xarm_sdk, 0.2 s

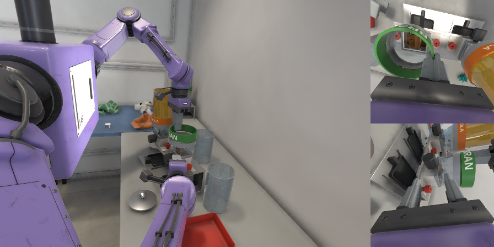R 381 32 162, 16 96 -24, 4 23 97, 50. L 409 183 243, 0 0 -100, -28 96 0, 4. Base. Camera 253 -525 538, 24 90 -36, 97 -22 8
right.set_servo_cartesian([381.0, 32.1, 162.2, 103.8, -0.2, 170.5])
right.set_gripper_position(453)
left.set_servo_cartesian([408.6, 182.8, 243.4, -179.9, 0.0, -163.8])
left.set_gripper_position(36)
base.move(0.0, 0.0, 0.0)

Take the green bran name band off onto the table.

right.set_servo_cartesian([359.3, 50.9, 164.3, 103.8, -0.2, 170.5])
left.set_servo_cartesian([414.4, 190.6, 270.5, -179.9, 0.0, -163.8])
left.set_gripper_position(0)
